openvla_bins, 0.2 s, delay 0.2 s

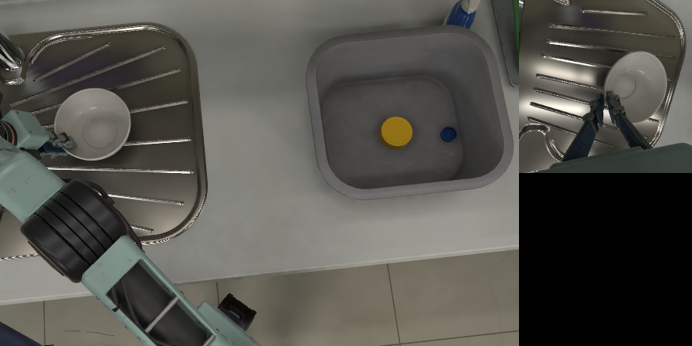R -387 -54 1169, 25 1 97, 76 -61 -19, 10. Camera 2079, 0 -24 -97

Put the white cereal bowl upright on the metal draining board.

128 128 128 128 128 128 0
